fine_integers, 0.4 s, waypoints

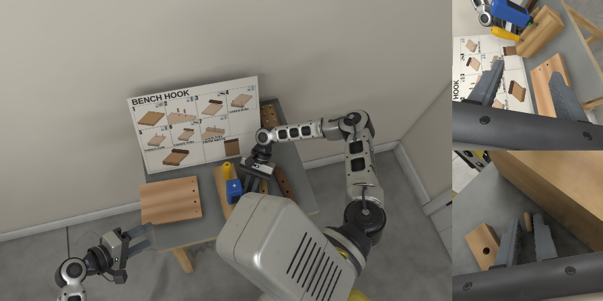R 375 -197 16, -28 66 -70, 92 39 0, 16. L 427 156 252, -11 -87 -49, -17 50 -85, 57. Base. Camera 104 177 1253, 32 -31 -90, -70 -71 0
37492,-19720,1551,-13419,-20175,-5597,1600,42718,15581,25154,1343,-25610,14869,5700,0,0,0

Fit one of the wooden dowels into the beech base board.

37501,-19715,1353,-13407,-20168,-5611,0,42718,15586,25151,1343,-25608,14870,5700,-20,-3,3
